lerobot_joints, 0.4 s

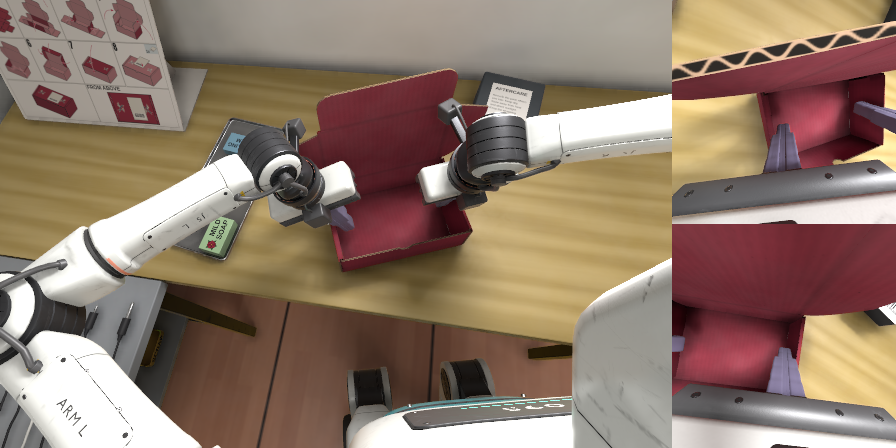R joints 109 18 -112 104 -90 70 76, 466 -41 46, 24 0 -97, 13 -99 4, 0. L joints 94 51 -96 111 -81 69 -115, 439 139 46, 5 -31 -95, 11 -94 32, 0. Torso joints 271. Base. Camera 185 133 643, 39 4 -92, -8 -99 -8
{"right_j1.pos": 109.0, "right_j2.pos": 18.0, "right_j3.pos": -111.5, "right_j4.pos": 103.5, "right_j5.pos": -89.6, "right_j6.pos": 69.6, "right_j7.pos": 76.5, "right_grip.pos": 0, "left_j1.pos": 94.2, "left_j2.pos": 50.6, "left_j3.pos": -96.0, "left_j4.pos": 110.8, "left_j5.pos": -81.4, "left_j6.pos": 69.5, "left_j7.pos": -114.8, "left_grip.pos": 0, "t1.pos": 270.7, "forward.pos": 0.0, "left.pos": 0.0, "turn_left.pos": 0.0}

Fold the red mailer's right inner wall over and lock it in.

{"right_j1.pos": 106.2, "right_j2.pos": 22.0, "right_j3.pos": -112.2, "right_j4.pos": 104.6, "right_j5.pos": -91.7, "right_j6.pos": 65.7, "right_j7.pos": 75.7, "right_grip.pos": 4, "left_j1.pos": 93.2, "left_j2.pos": 50.7, "left_j3.pos": -96.5, "left_j4.pos": 110.1, "left_j5.pos": -81.5, "left_j6.pos": 69.1, "left_j7.pos": -115.7, "left_grip.pos": 0, "t1.pos": 269.4, "forward.pos": 0.0, "left.pos": 0.0, "turn_left.pos": 0.0}
